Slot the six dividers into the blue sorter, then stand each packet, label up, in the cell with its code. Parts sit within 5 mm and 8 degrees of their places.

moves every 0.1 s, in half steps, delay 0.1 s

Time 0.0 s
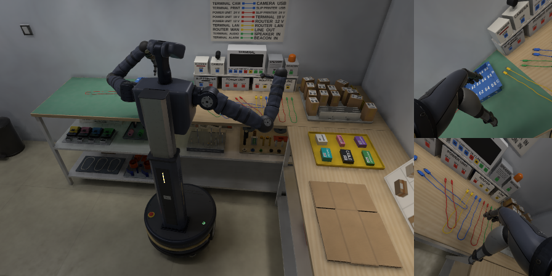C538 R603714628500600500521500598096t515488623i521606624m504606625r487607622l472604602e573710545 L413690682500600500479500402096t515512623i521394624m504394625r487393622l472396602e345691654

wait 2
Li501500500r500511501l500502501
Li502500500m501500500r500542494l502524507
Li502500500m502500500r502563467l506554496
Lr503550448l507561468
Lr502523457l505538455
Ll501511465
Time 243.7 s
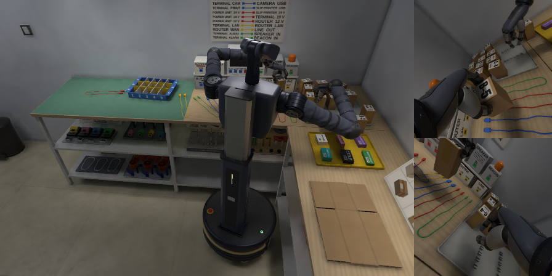C538 R671727640498598517489482598003t515533625i516561625m507543574r490540566l479539559e682710538 L614710676517599504404517478048t515486624i524422625m506422625r490458556l478459551e499662666

B500500574
B500500570
B500500562
B500500552
L503498498 B500500541
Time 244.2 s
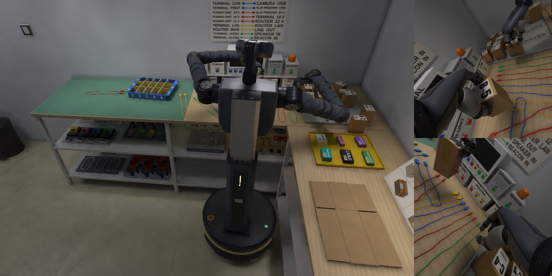C538 R644727668494598516465483592003t515533625i516561625m507543574r490540566l479539559e680710570 L579710688515598508413517454048t515486624i524422625m506422625r490458556l478459551e471662651

R503500498 B500500528
B500500514
R505500497 L503498498 B506500503
B516500499
B523500499
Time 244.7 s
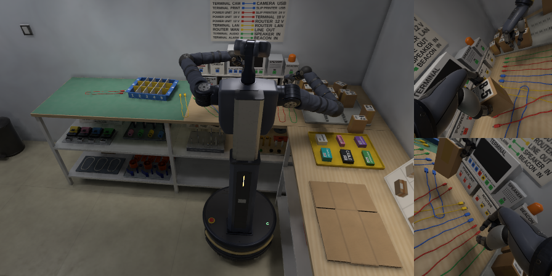C538 R635727675493598516458482589003t515533625i516561625m507543574r490540566l479539559e680710579 L570709691515598509416518448048t515486624i524422625m506422625r490458556l478459551e467662650

B520500499
R498502504 B510500497
B502500486
B499500468
R503494489 L504492488 B499500450
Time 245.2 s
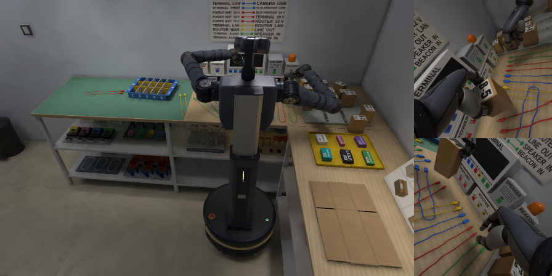C538 R639727681494599516461483590003t515533625i516561625m507543574r490540566l479539559e681710579 L574710698515599508415517450048t515486624i524422625m506422625r490458556l478459551e471662658

R507502500 B500500439
L507504508 B500500435
B500500438
B500500447
R497496495 B500500461
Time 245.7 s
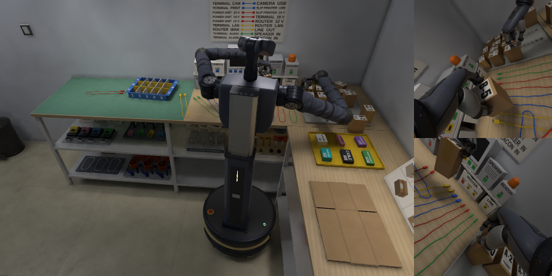C538 R665727657497598517481483597003t515533625i516561625m507543574r490540566l479539559e683710549 L605710688516599505406517470048t515486624i524422625m506422625r490458556l478459551e496662673

L496498500 B500500479
R496500505
L493500504
R497498502
L499498498
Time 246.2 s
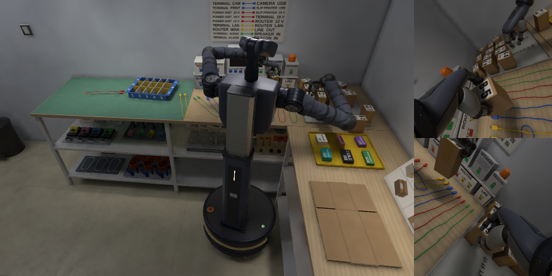C538 R670727651498598517487483598003t515533625i516561625m507543574r490540566l479539559e683710544 L612710685517599504405517475048t515486624i524422625m506422625r490458556l478459551e500662674

hold
hold
hold
hold
hold
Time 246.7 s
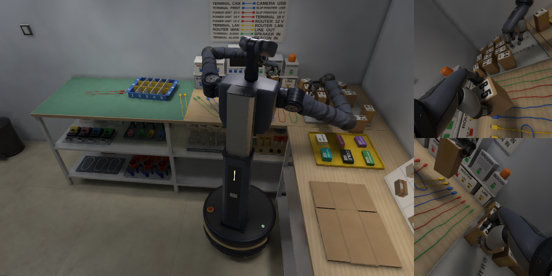C538 R670727651498598517487483598003t515533625i516561625m507543574r490540566l479539559e683710545 L612710685517599504405517475048t515486624i524422625m506422625r490458556l478459551e500662674

hold
R505500501500506500500 L486500504500494500500
R512500504497512499500 L469500510500488500500
R519498507496520500500 L442500516500478500500
R523498512496528500500 L424500521500472500500
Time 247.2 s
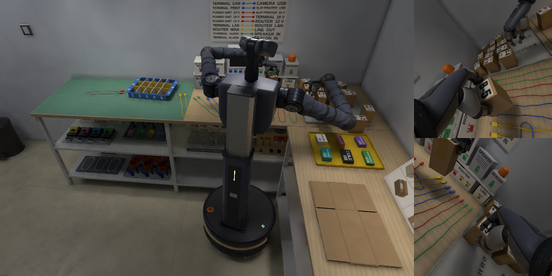C538 R672727651499599516493484598003t515533625i516561625m507543574r490540566l479539559e683710546 L607710686516599505406517469048t515486624i524422625m506422625r490458556l478459551e494661674

R529498513495534499500 L412502525500466500500
R534498514493538500500 L406502527500464500500e426494482
R537498515493538500500 L406502527501464502500e426496479
R534500514494536501500 L406502527499464503500e430500477
R533500512494536501500 L406504527498462501500e433504475
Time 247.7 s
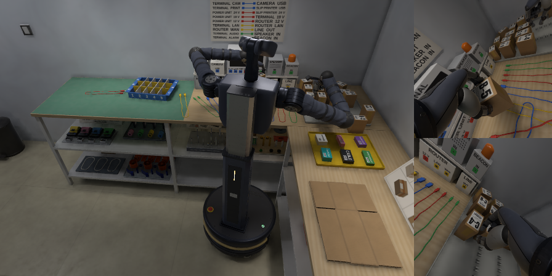C538 R680727655503599510524490596003t515533625i516561625m507543574r490540566l479539559e682712553 L583711693514598510421517442048t515486624i524422625m506422625r490458556l478459551e475661669

R534500514492538502500 L406502529500462500500
R534498514492538502500 L407502528501464502500
R534498514494536501500 L407502528499464503500
R536500513495536503500 L406504527498464501500
R536500513495536503500 L406502527500464500500e446508465
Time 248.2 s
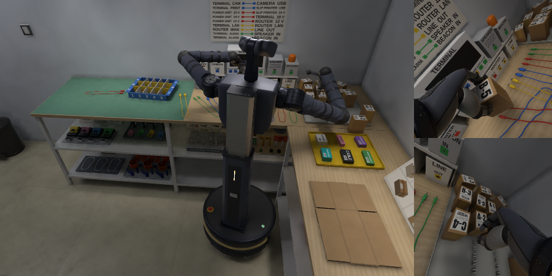C538 R690727658502600503555496583003t515533625i516561625m507543574r490540566l479539559e681712564 L558712701510599514445517418048t515486624i524422625m506422625r490458556l478459551e458664661

R536498513495538503500 L406502527501464502500e450504465
R534500514495538503500 L407502528499462503500
R534500514496536505500 L407504528499462503500
R537500515496536505500 L407502528500464500500
R538500512496536505500 L406502527500464500500
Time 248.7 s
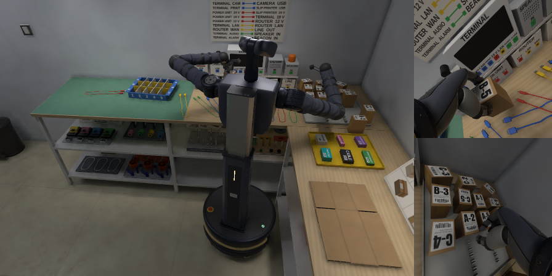C538 R699727662497600499580503560003t515533625i516561625m507543574r490540566l479539559e678711575 L533713709504599516476517404048t515486624i524422625m506422625r490458556l478459551e446667652

R535498511496536505500 L406502527501464502500
R536498513496536505500 L407502528499464503500
R537500515497538507500 L407502528498462501500
R536502513497538507500 L407504528500462500500e480504475
R536500513499536505500 L407504528501464502500
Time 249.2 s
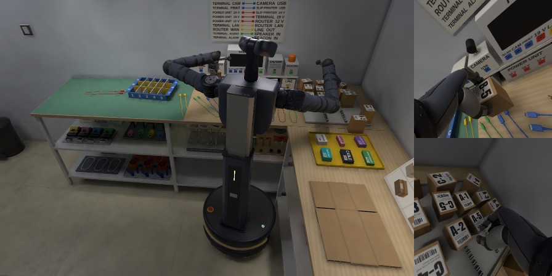C538 R709727666490600497595510529003t515533625i516561625m507543574r490540566l479539559e675707587 L508714716498599516509516402048t515486624i524422625m506422625r490458556l478459551e438671644

R538498512499536505500 L407502528501464502500
R537498510499536505500 L406502529500462500500
R535500511500536504500 L406502529500462500500
R532500511500532504500 L407502528498464501500
R524500509500524504500 L407502528498464501500
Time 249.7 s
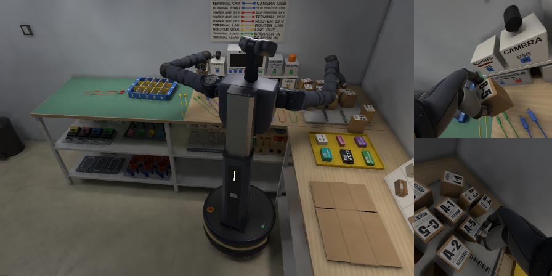C538 R718727669484599501599516496003t515533625i516561625m507543574r490540566l479539559e671698599 L482715724493599515541516410048t515486624i524422625m506422625r490458556l478459551e435673639

R516500504501516502500 L407502528501462502500
R508500502500508500500 L406502527501462502500
L407500528501464502500
L407502528500464500500e508494509
L407502528500464500500e511490514
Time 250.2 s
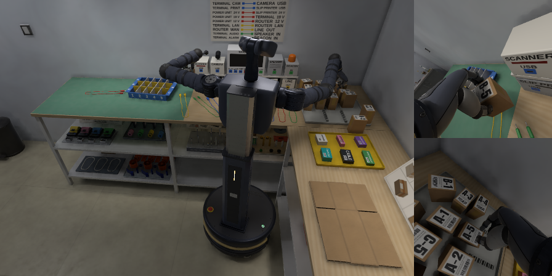C538 R721727670483598502598518486003t515533625i516561625m507543574r490540566l479539559e669695602 L457716731488599511569516429048t515486624i524422625m506422625r490458556l478459551e435673640

L407504528501464502500e514490519
L407508528501462502500
L407516528501462502500
L407524528500464500500
L412530528500466500500
